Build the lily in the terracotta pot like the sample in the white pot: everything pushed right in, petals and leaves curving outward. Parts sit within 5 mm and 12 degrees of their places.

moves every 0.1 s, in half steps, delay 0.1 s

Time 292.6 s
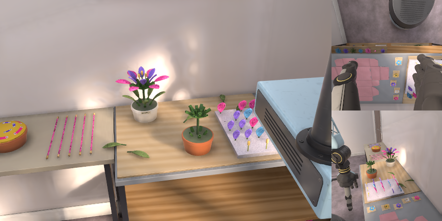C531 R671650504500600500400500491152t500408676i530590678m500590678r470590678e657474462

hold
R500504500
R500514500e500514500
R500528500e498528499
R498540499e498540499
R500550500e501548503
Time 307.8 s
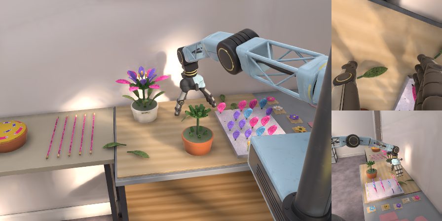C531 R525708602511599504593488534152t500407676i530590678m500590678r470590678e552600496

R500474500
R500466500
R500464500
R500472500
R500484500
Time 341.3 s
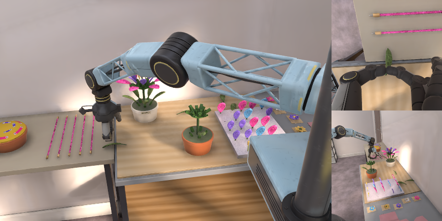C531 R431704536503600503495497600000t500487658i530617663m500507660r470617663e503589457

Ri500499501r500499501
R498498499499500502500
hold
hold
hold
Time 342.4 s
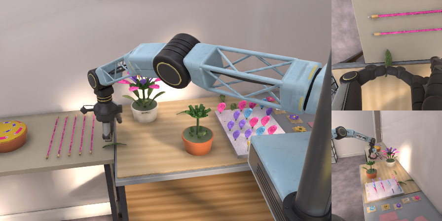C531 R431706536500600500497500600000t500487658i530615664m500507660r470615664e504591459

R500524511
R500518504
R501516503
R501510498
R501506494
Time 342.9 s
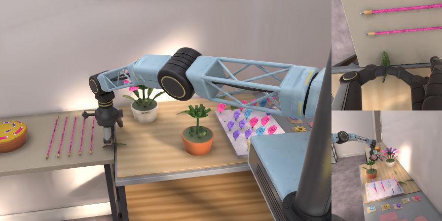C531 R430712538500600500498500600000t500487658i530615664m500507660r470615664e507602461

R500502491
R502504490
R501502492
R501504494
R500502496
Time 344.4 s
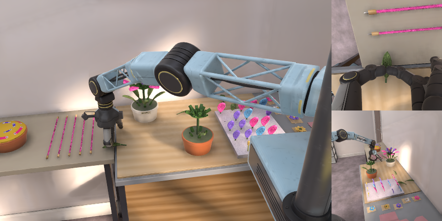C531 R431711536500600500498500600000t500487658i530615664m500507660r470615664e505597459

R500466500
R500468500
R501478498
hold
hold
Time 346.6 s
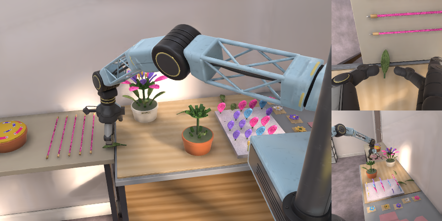C531 R431706537494600503497497600035t500470658i530618663m500528660r470624657e504584458

R500508500
R500518500
R501528498
R501532498
R498532499
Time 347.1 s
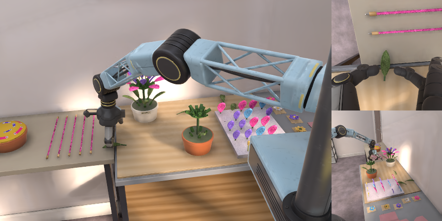C531 R431710537494600503497497600035t500470658i530619662m500528660r470624657e504587459

R498530499
R500524500
R500514500
R500508500
R500502500
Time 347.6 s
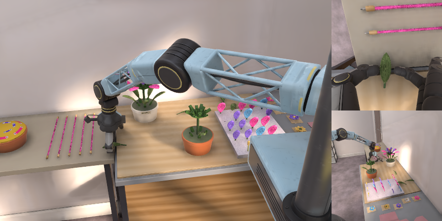C531 R431717537494600503497497600035t500470658i530619662m500528660r470624657e505594459

hold
hold
hold
hold
Rt500504500m500496500
Rt500505500m500495500
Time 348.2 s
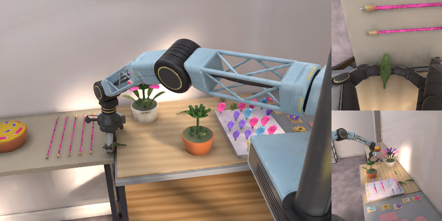C531 R431717537494600503497497600035t500470658i530619662m500528660r470624657e505595459

Rt500505500m500495500
Rt500504500m500495500
Rm500495500
Rt500503500m500495500
Rt500503500m500495500
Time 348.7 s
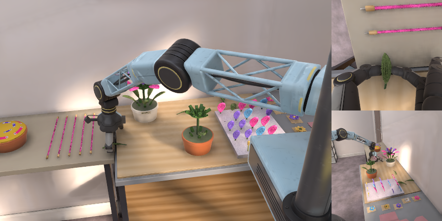C531 R431717537494600503497497600022t500475658i530619662m500520660r470624657e505595459

Rt500504500m500495500
Rt500504500m500495500
Rt500504500m500495500
Rt500504500m500495500
Rt500504500m500495500
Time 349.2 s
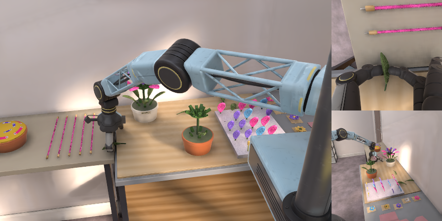C531 R431717537494600503497497600010t500480658i530619662m500513660r470624657e505595459

Rt500505500m500495500
Rt500505499m500495500
Rt500500499m500499499
Ri500505496r500498502
Ri500504496
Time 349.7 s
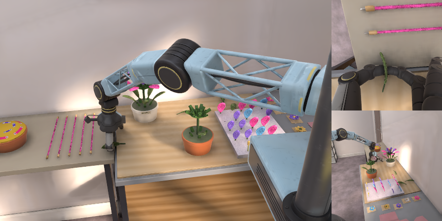C531 R431717537494600503497497600003t500483658i530619662m500510661r470624657e505595459

Ri500503497m500499499
Rt500501500r500498502
Rr500498502
hold
R500496500
R500490500
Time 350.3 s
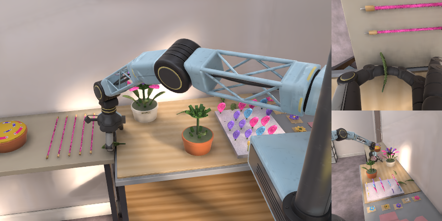C531 R431717537494600503497497600004t500483658i530617663m500510660r470621660e505595459

R500480500r500499501
R500468500
R501460498
R500450500
R503454499
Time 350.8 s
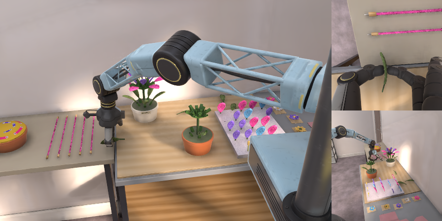C531 R431710537494600503497497600004t500483658i530617663m500510660r470620661e504589459

R502464501
R503480499
R500490500m500498499
R500498500
hold
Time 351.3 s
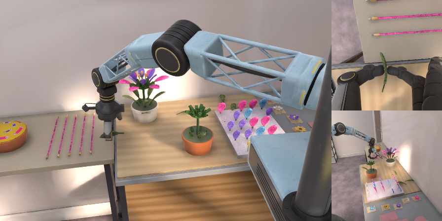C531 R431703537494600503497497600003t500483658i530617663m500510660r470620661e504581458

hold
R508480501498500504500
R521462503497498507500e510440502
R553460504503484503500e511410494
R582478502512468499500
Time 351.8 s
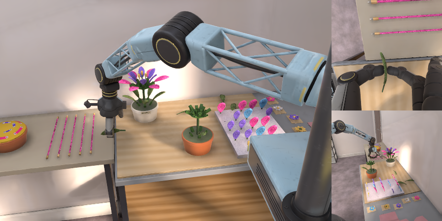C531 R432700537492600502496498600003t500483658i530617663m500510660r470620661e505576458

R600502503516458498500
R607522506516454503500
R590544505510462507500
R560554503503474512500
R530552500497490512500
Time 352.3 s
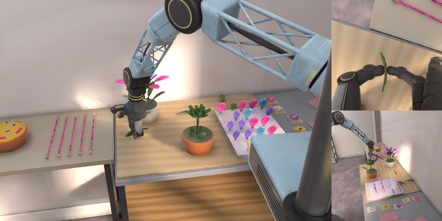C531 R456702539487599511464485592003t500483658i530617663m500510660r470620661e513555462

R512538503494502508500
R502528501494504504500
R500526500
R502524501
R502518501
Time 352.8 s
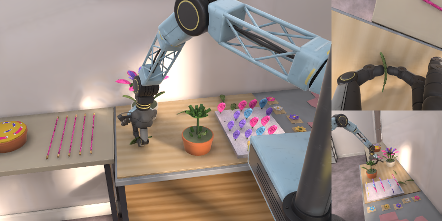C531 R460713539481598507461486591003t500483658i530617663m500510660r470620661e520560471

R500510500
R500506500
hold
hold
hold
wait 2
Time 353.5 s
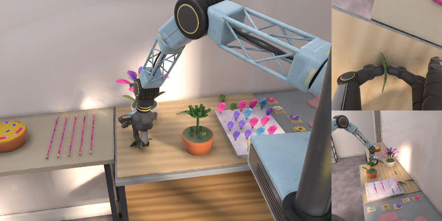C531 R460715539481598507462486591003t500483658i530617663m500509660r470620661e520562471

hold
Ri500503498m500499500
Ri500501500m500500501
Rt500499500m500501500
Ri500499501
Rt500498500m500502499
Rt500498500
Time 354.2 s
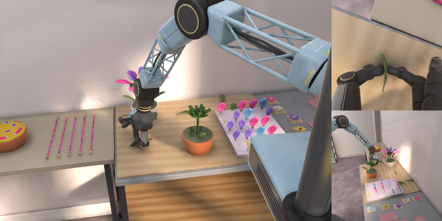C531 R460715539481598507462486591005t500482658i530617663m500510660r470620661e520562471

Rt500495500m500505500
Ri500504497m500508500r500502498
Rt500497500i500505495r500503497
Rt500500499i500506495r500504497
hold
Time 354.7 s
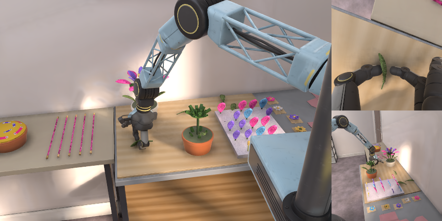C531 R460715539481598507462486591016t500478658i530619662m500517660r470621660e520562471

Rt500501500
R500498500i500504496
R500494500i500502498
R500486500i500502498
R501480498i500504496
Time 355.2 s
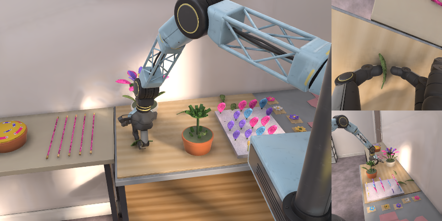C531 R459715539481598507462486591017t500479658i530622659m500519660r470624657e520562471

R500474500i500504496
R500474500
R502478501
R503486499
R500492500
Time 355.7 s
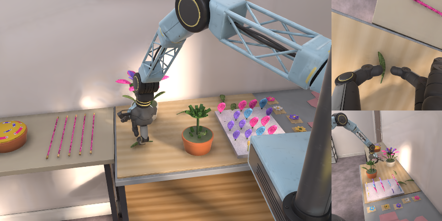C531 R460709539481598507462486591017t500479658i530622659m500519660r470624657e520557470

Ri500504496
hold
hold
R503486497493496495500t500504500i500503497m500497500
R504474491488490488500t500505500m500495500
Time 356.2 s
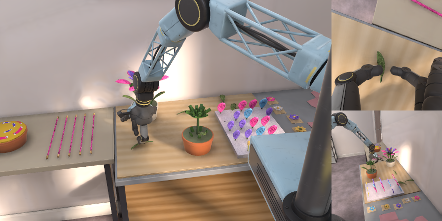C531 R460708539481598506461486591017t500479658i530622659m500519660r470624657e520557470

R505468485493486477500
R505474478499484467500t500504500i500503497m500495500
R500488480501490474500t500504500m500495500
R500502489499498488500m500495500
R504508500t500504500m500495500
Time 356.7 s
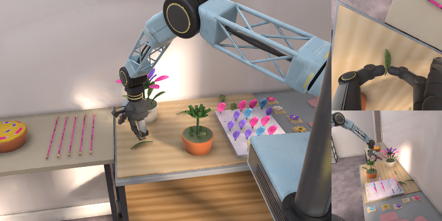C531 R461702534500600501451499587004t500485658i530621660m500512660r470624657e513558463

R503504499t500504500m500495500
Rt500504500
Rt500500499m500499499
Rt500501499i500502498m500497499r500498502
Ri500501499r500496503
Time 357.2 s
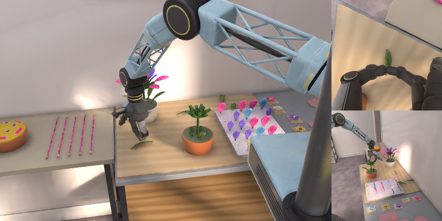C531 R461703534500600500452499587000t500488658i530621661m500508660r470624657e512559463

Rt500502499i500500499m500497499
Ri500501499r500497502
Ri500501499r500496503
Rr500496503
Rr500496503
R500502500
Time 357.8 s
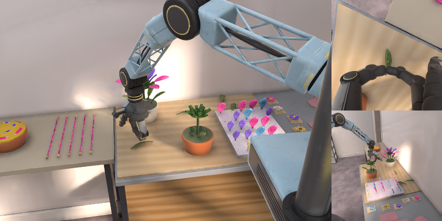C531 R461703534500600500452499587000t500488658i530616664m500508660r470618662e512559463

R498514505
R496528509
R495532511
R496526509
R498518505
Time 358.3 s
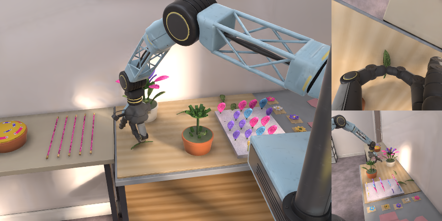C531 R460708536500600500452500587000t500488658i530616664m500508660r470616664e512564464

R499514502
R502510496
R502506495
R505504493
R506504492
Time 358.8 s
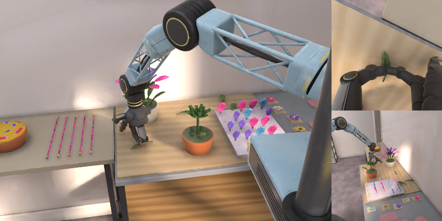C531 R460711536500600500452500587000t500488658i530616664m500508660r470616664e512567465

R506506492t500501500m500498499
R506506492
hold
Rt500501499
R500502500
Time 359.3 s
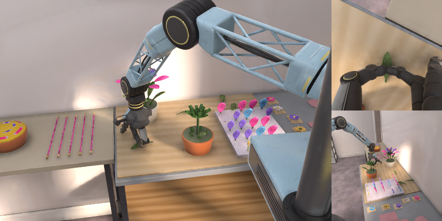C531 R461712534500600500452499587000t500488658i530616664m500508660r470616664e512566464

hold
R500500500
R500498500
R500496500
R502494501e496496494
R502488501
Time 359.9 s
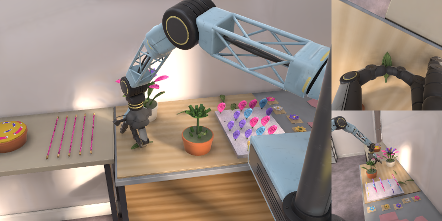C531 R461712534500600500452499587000t500487658i530616664m500507660r470616664e512566464

R500480500
R500470500
R500466500
R500470500
R501480498
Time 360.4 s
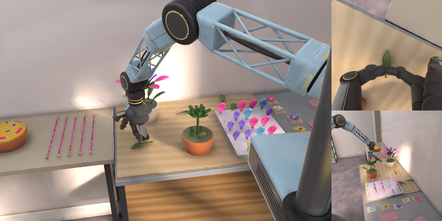C531 R461707534500600501452499588000t500487658i530616664m500507660r470616664e512561463

R500488500
hold
hold
hold
R498498499503500488500t500500499i500505496m500500499
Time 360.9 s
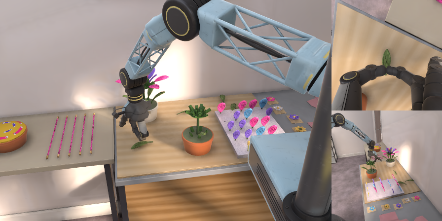C531 R461704534500600500452499587000t500487658i530616664m500507660r470616664e512559462

R495498498508498477500t500493500m500508500r500504497
R485500494521494463500t500485500i500508493m500517500r500508494e438546438
R485504495531494455500t500484501i500505496m500519500r500508493
R485504494537496457500t500487501i500504496
R489506495535496465500i500503497
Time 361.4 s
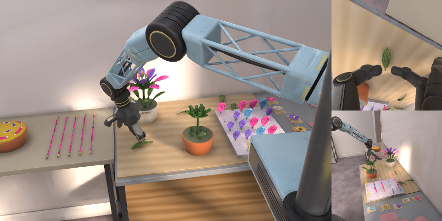C531 R460704534522597513449500586020t500477658i530622660m500521660r470622659e501568451

R493504497528496477500t500496501r500502499
R498506499519498487500t500498500
hold
hold
hold
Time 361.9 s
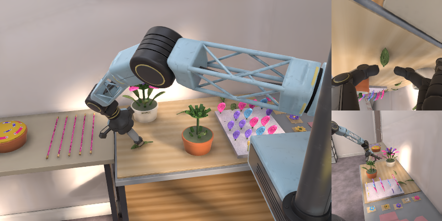C531 R458705534538587532448492585035t500469658i530624657m500528660r470625656e491579437

hold
hold
hold
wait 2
R502508501
R504518500
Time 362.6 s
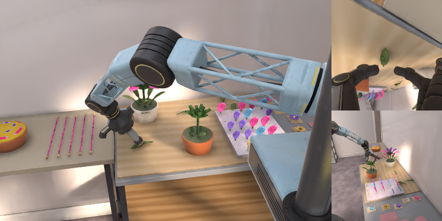C531 R458705534538587532447492585035t500469658i530624657m500528660r470625657e491579437

R508528501
R509532504
R509534504
R509530504
R507524503
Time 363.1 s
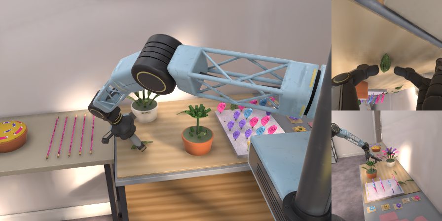C531 R460713534539586532447492585035t500469658i530624657m500528660r470625657e491585438

R505516504
R503508503
Rt500501500
hold
R502504501
Rt500502500m500499500
Rt500505501m500495500
hold
